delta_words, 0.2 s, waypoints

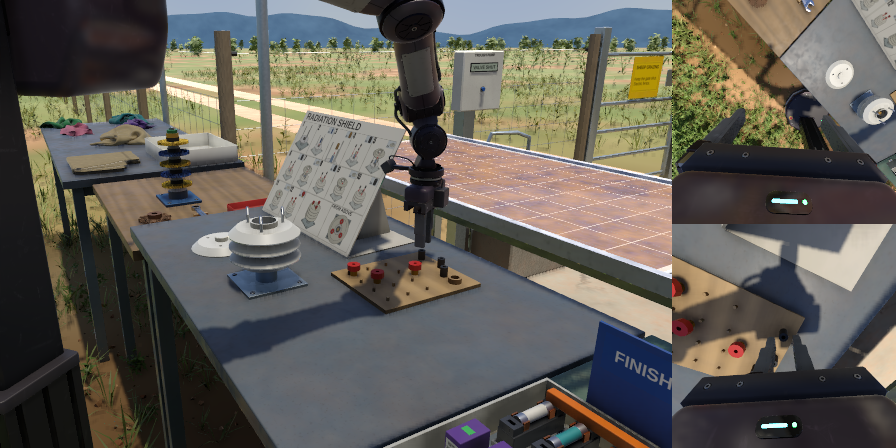R 180 387 1061, 0 100 0, 50 0 87, 24. L -526 -4 1223, 0 100 0, 94 0 -34, 110. Base. Camera 440, 0 32 95, 100 0 0

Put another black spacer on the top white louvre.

R down 18 tipaway 0 close 24 L left 1
